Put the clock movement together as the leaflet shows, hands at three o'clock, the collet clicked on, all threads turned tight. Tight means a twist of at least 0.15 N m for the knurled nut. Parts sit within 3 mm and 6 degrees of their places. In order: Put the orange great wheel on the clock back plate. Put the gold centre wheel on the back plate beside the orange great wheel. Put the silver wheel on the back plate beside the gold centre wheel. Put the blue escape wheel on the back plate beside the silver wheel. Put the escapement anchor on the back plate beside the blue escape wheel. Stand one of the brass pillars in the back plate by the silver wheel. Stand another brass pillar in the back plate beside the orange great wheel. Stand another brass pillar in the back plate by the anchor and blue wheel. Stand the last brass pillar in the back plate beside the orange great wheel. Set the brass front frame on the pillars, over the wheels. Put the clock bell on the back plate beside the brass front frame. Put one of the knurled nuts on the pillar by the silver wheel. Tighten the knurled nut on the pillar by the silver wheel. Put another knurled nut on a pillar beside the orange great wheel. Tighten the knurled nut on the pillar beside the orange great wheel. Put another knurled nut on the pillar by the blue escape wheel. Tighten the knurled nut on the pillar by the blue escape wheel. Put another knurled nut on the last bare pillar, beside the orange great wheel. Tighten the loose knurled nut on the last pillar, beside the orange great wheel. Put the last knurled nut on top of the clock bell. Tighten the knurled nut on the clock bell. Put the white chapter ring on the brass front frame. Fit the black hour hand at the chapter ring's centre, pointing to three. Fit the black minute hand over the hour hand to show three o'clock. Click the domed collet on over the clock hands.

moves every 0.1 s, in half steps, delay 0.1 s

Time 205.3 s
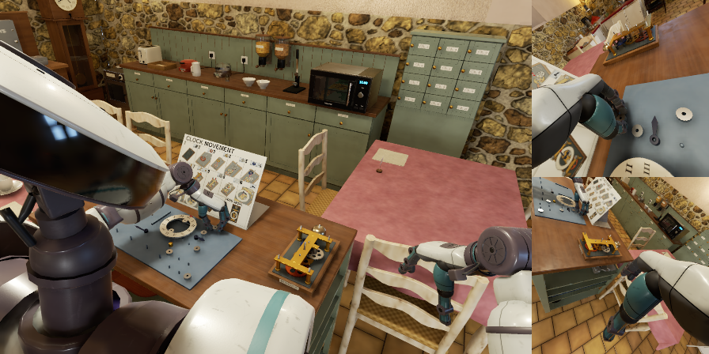C530 R593640376500600500479500598119t521486652i530630654m506630655e597647257 L456694495503600500400503498013t522459653i534425655m509425655e362646409

L548434487500488500500
L569432480498480501500
L583434476498476501500
L589436477500476500500
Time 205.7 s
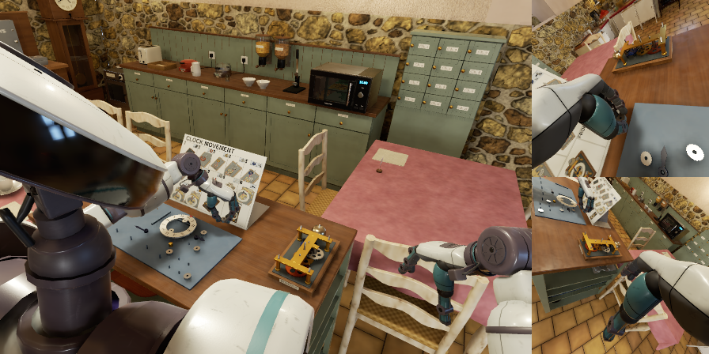C530 R593640376500600500479500598119t521486652i530630654m506630655e597647257 L469680492503600500401503485013t522459653i534425655m509425655e365644411

L592450474502474499500
L594464472500472500500e540500512
L600480472499472498500e550506510
L605490473501472498500
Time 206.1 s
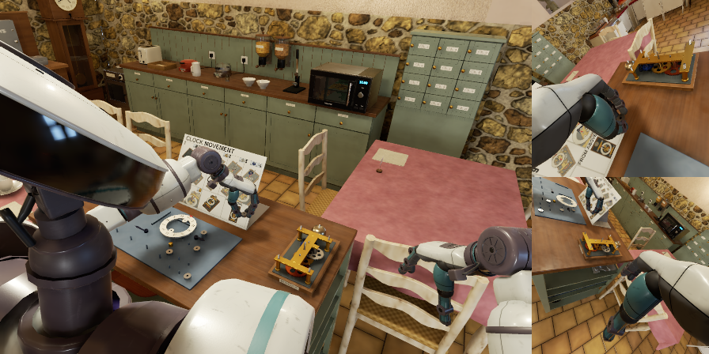C530 R593640376500600500479500598119t521486652i530630654m506630655e597647257 L489671486503600500406503465013t522459653i534425655m509425655e375643414

L604502469502472499500
L604502469502470499500
L602502470502470499500
L604502469502472499500
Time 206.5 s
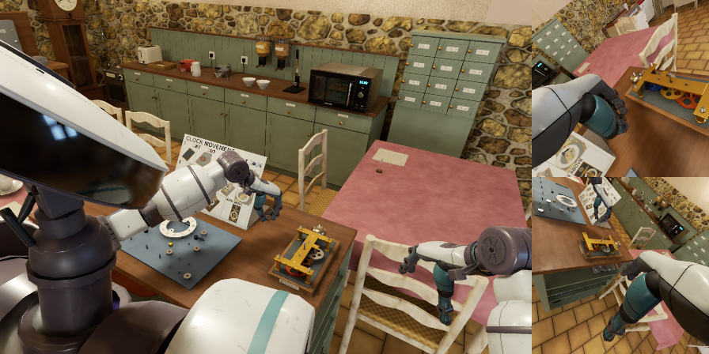C530 R593640376500600500479500598119t521486652i530630654m506630655e597647257 L511671480503600501416503446013t522459653i534425655m509425655e391647414

L604502471502472499500
L604502471500470500500
L602502470501470502500
L602500470502470501500t500489497m499506497e599496491
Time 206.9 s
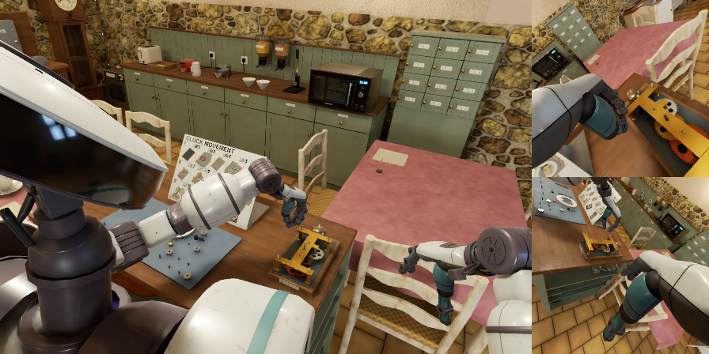C530 R593640376500600500479500598119t521486652i530630654m506630655e597647257 L533671474502600501430502429013t522459653i534425655m509425655e411649413

L604502471502470501500
L602502471502472499500
L590504473502476499500
L571508480502480501500
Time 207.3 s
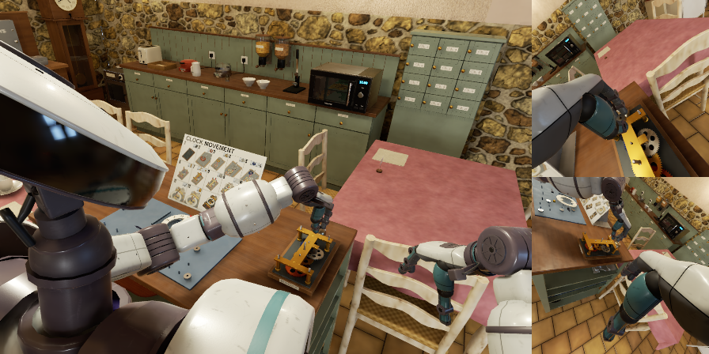C530 R593640376500600500479500598119t521486652i530630654m506630655e597647257 L554671468502600502446503416013t522459653i534426655m508426654e433647409

L541516489502488501500
L515520496502494499500
L500516500
hold
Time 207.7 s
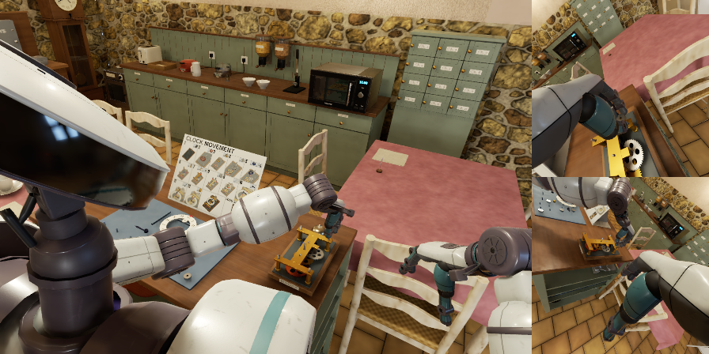C530 R593640376500600500479500598119t521486652i530630654m506630655e597647257 L560674466502600503451503413013t522459653i534426655m508426654e439647407

L500500500
hold
hold
hold
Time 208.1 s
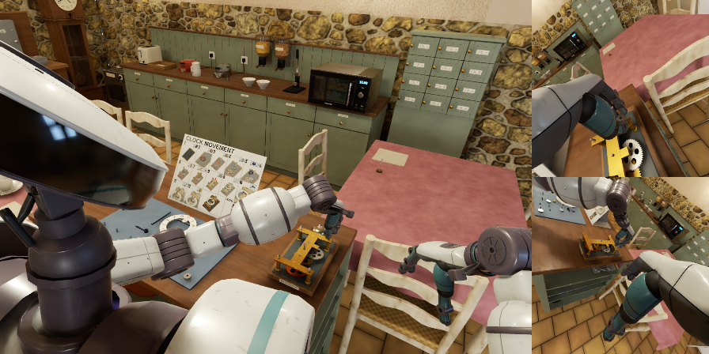C530 R593640376500600500479500598119t521486652i530630654m506630655e597647257 L560674466502600503451503413013t522459653i534426655m508426654e439647406

hold
L500502500t499488497
L500506500
L502510499
L500510500
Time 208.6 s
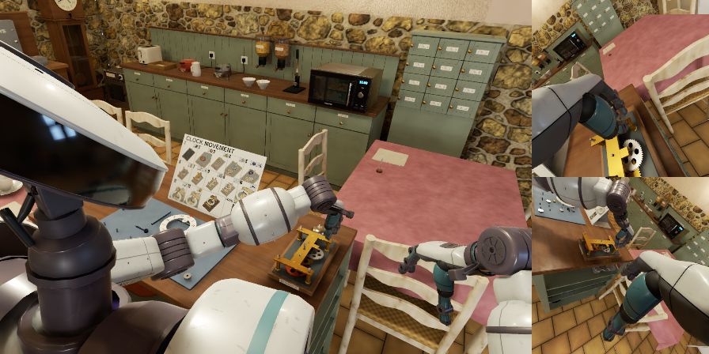C530 R593640376500600500479500598119t521486652i530630654m506630655e597647257 L560675466502600503451503413013t522459654i534426655m508426654e439648406

L500510500
L500512500
L499512498
L499510498
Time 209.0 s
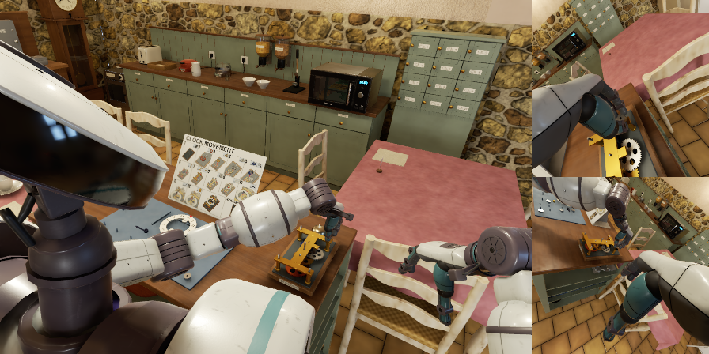C530 R593640376500600500479500598119t521486652i530630654m506630655e597647257 L560677466502600503451503413013t522459654i534426655m508426654e439648406

hold
L500502500
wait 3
Lt499494498i499503499m500503499
Lt501500500i500500501m500501500
Lt500501500i500499500m500499500
hold
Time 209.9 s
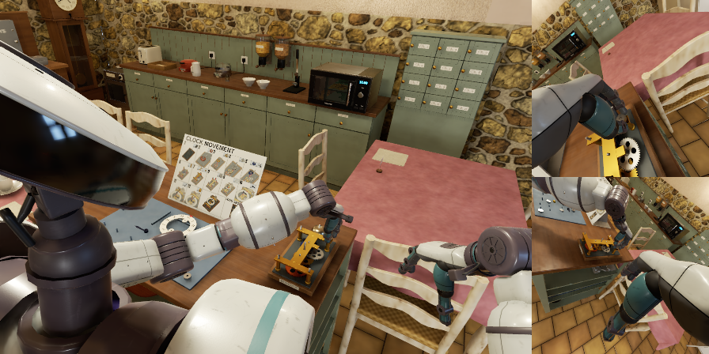C530 R593640376500600500479500598119t521486652i530630654m506630655e597647257 L560679466502600503451503413016t522460654i534424655m508424654e438649405

Lt500501500i500499499m500499500
Lt500501500i500499500m500499500
Lt500505500i500495500m500495500
Lt500508500i499491500m500490500
Lt500508500i499491500m500489500
Li499495500m501495500
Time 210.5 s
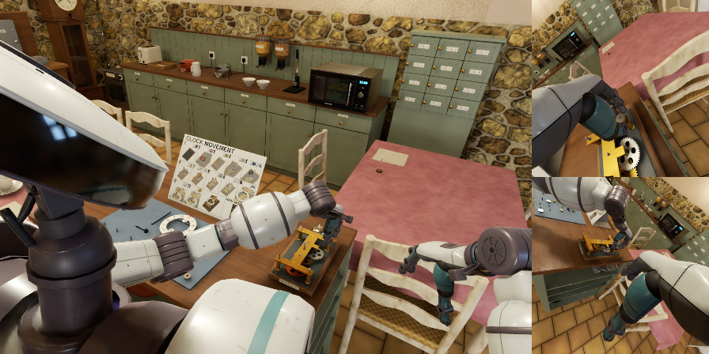C530 R593640376500600500479500598119t521486652i530630654m506630655e597647257 L560679466502600503451503413029t522466654i534417655m508417654e438649405

Li500499500m501500500
hold
L503498505
L506494517e508484508
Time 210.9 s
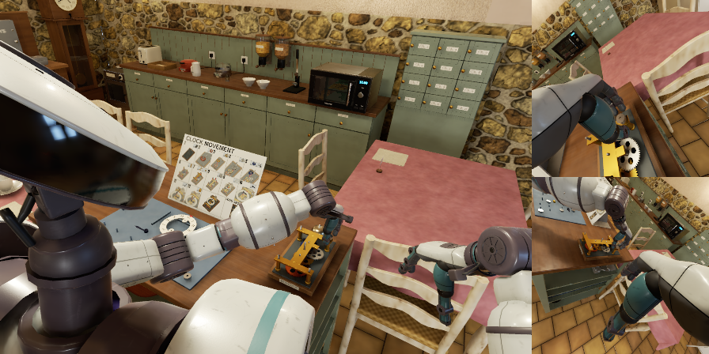C530 R593640376500600500479500598119t521486652i530630654m506630655e597647257 L560679466502600503451503413035t522469654i534415655m509415654e439649405

L503494526e505480511
L492498533502500501500
L491500535t499498499
L502502539e507478513
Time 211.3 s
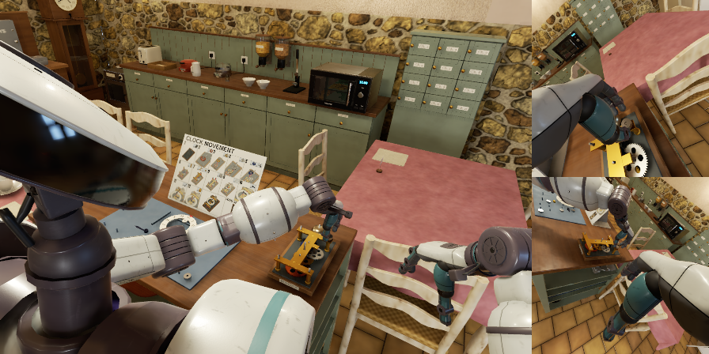C530 R593640376500600500479500598119t521486652i530630654m506630655e596647257 L559678472501600504451504413040t521475654i534415655m509415654e439645407

L523500531t500493499e517464518
L538500519t502492499e525454518
L540500496e522460515
L535498474t505496499e509470512
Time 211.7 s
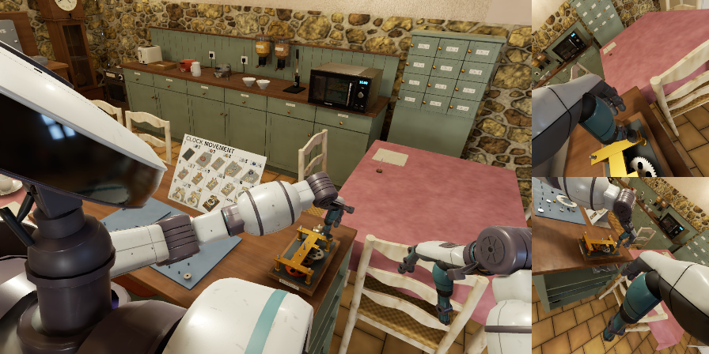C530 R593640376500600500479500598119t521486652i530630654m506630655e597647257 L565678477501600504451504413031t518465652i534415655m509415654e444637411

L517500461t505500500e491482515
L493500458t504503501e473496515
L474500470t502507502e464508511
L463502485498500499500t499509502e459514509
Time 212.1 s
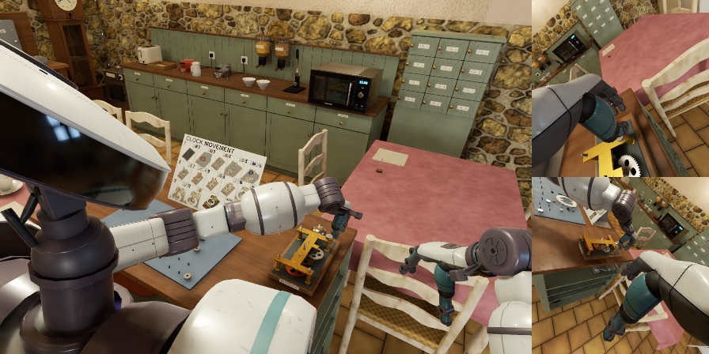C530 R594641376500600500479500598119t521486652i530630654m506630655e597647257 L566678469501600505451505413027t527462652i534415655m509415654e440635414

L460504506t496509502
L465504524t493508501
L479504539t492504500
L501504543t493499499
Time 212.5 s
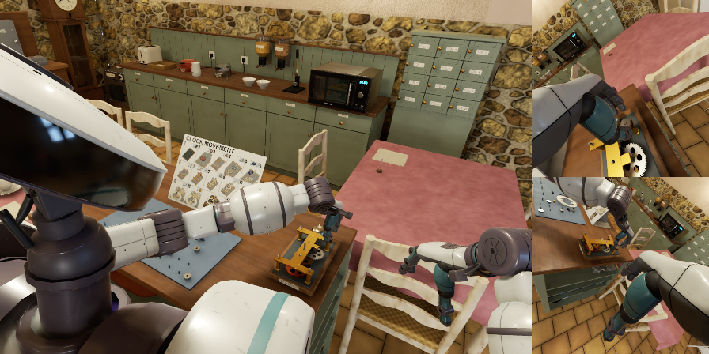C530 R593640376500600500479500598119t521486652i530630654m506630655e597647257 L559678472502600503451504413041t522476654i534415655m509415654e435636415

L521502534t496496499
L537500517t499496500
L540500494t501496500
L532500473t504496500
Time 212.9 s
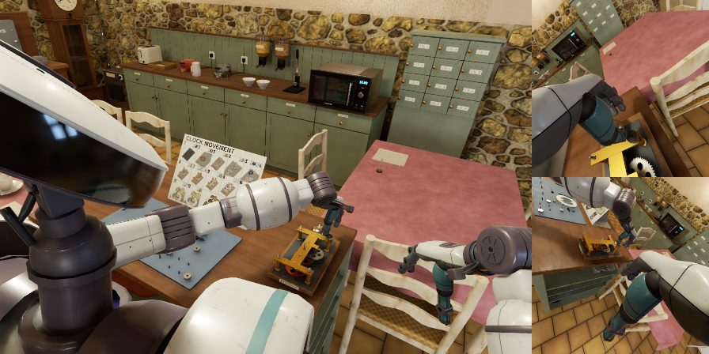C530 R593640376500600500479500598119t521486652i530630654m506630655e597647257 L565678477501600503451503413035t513470653i534415655m509415654e442633414

L517500461t509499501
L501500454t510505502e485512500
L480502462t508510503
L463506478t505515503
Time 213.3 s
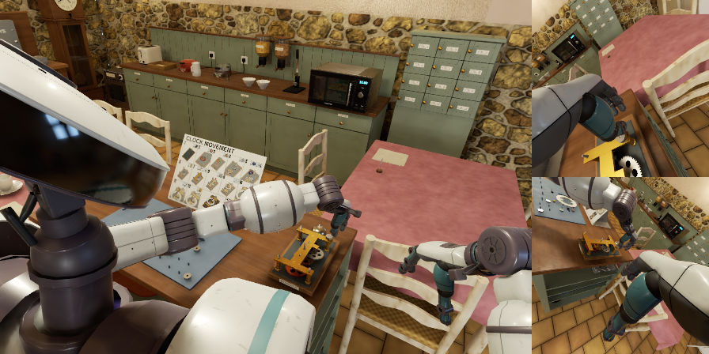C530 R594641376500600500479500598119t521486652i530630654m506630655e597647257 L566677469502600504451504413024t525459652i534415655m509415654e440634414

L457508503t500516502
L463506526t496511501
L481502538t495505500
L502502539t495500500
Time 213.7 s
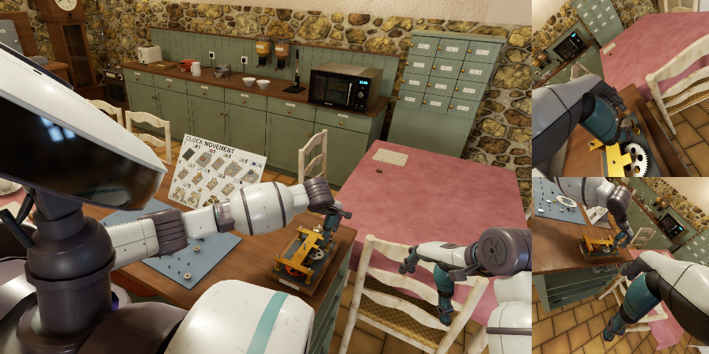C530 R593640376500600500479500598119t521486652i530630654m506630655e597647257 L559678473502600503451504413042t524477654i534415655m509415654e435636415

L522500529t497497500
L539500515t499494500
L540500494t502492499
L534500473t506492499
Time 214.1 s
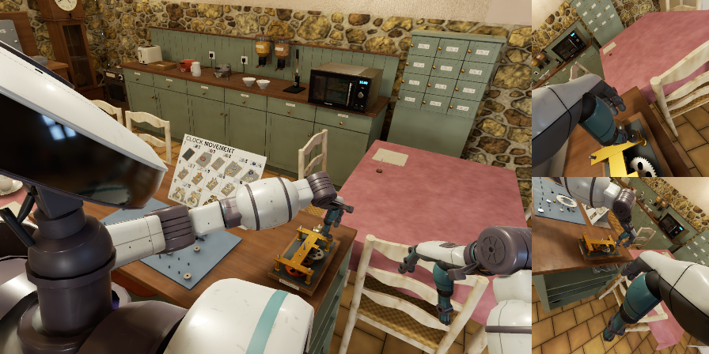C530 R593640376500600500479500598119t521486652i530630654m506630655e597647257 L564678477501600503451503413039t512474653i534415655m509415654e442633414

L521500460t511494500
L506498451t515497501e489512497
L490498455t515505503e474514503
L473498468t515515504
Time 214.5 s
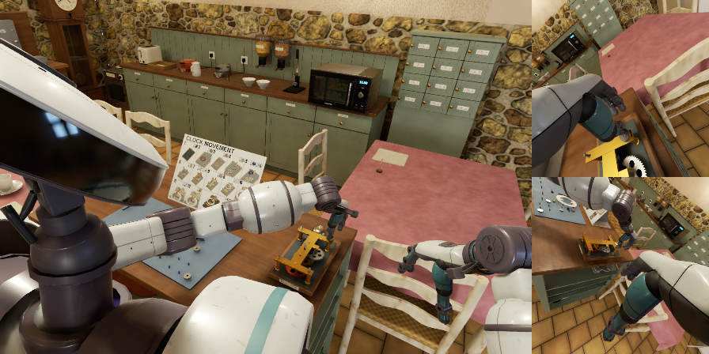C530 R593640377500600500479500598119t521486652i530630654m506630655e597647257 L566678471502600504450505413019t522454649i534415655m509415654e440635414

L463506478t508519505
L468508479497498503500t504525506
L479514483t494512504i500504500m500503500
L493522489t492506502i500503500m500502500
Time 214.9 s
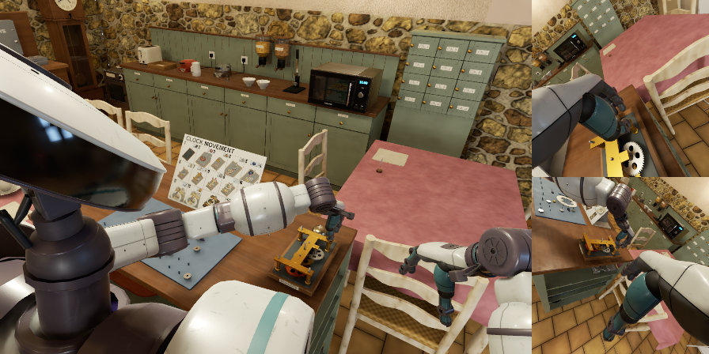C530 R593640376500600500479500598119t521486652i530630654m506630655e596647257 L560678466501600503451503413034t528470654i534415655m509415654e434638415

L501510498t494487497i499506499m499505499
Lt497497499i500501500m500501500
Lm500501500
Lt499503501
